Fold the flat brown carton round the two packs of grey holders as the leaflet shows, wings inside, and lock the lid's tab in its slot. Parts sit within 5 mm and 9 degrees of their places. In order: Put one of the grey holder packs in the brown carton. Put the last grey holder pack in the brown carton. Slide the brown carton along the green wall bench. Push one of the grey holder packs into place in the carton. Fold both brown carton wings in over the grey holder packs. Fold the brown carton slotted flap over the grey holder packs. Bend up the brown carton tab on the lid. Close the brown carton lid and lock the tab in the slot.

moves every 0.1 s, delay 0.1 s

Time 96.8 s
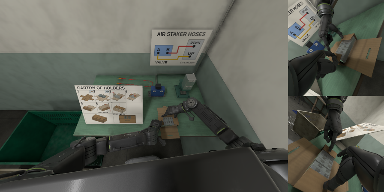C555 R540676321488599501401488504056t513493603i513588604m505536563r492534556l482533550e591614256 L518679302504600508455509411000t528434579i525408602m504466554r492468549l482468546e432622261

Li500501500
Li500502501
hold
L500499499
R494500498500497500500 L505500497500498500500
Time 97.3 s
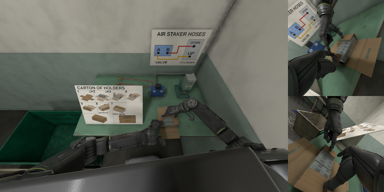C555 R540676321488599501401488504056t513493603i513588604m505536563r492534556l482533550e591614256 L518679302504600508455509411000t528434579i524408602m504466554r492468549l482468546e432622261

R490500497500495500500 L511500495500495500500e515502499
R490500497 L511500495
hold
R497499499
hold
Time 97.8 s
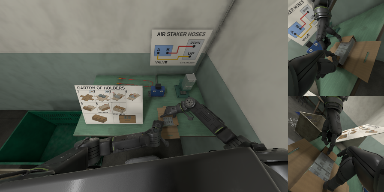C555 R538676320488599500401488500056t513494603i513588604m505536563r492534556l482533550e589614257 L521679301504600508458509409000t528434579i524409602m504466554r492468549l482468546e436623260

Li500499500
hold
L500500499
hold
hold
